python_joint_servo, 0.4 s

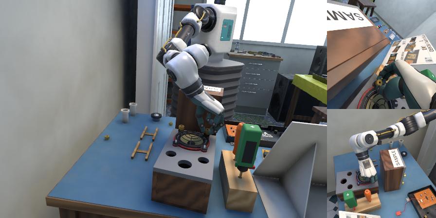R joints 33 51 64 77 -90 -67, 469 -525 141, 0 0 -100, 63 77 0, 7, tips 15 36 124, 23 61 125, 6 56 124, -10 43 56, -22 42 51. Torso joints 391. Base. Camera 892 -1044 456, -73 58 -36, 60 80 7
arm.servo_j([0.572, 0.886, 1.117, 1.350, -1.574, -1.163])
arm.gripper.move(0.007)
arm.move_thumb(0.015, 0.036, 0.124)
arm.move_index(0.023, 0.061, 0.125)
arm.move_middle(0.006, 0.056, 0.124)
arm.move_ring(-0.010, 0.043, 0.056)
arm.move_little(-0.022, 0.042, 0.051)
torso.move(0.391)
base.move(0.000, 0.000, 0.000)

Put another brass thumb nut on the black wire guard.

arm.servo_j([0.167, 1.048, 1.539, 1.238, -1.098, -0.335])
arm.gripper.move(0.000)
arm.move_thumb(0.018, 0.055, 0.117)
arm.move_index(0.021, 0.045, 0.118)
arm.move_middle(0.006, 0.052, 0.123)
arm.move_little(-0.021, 0.041, 0.052)
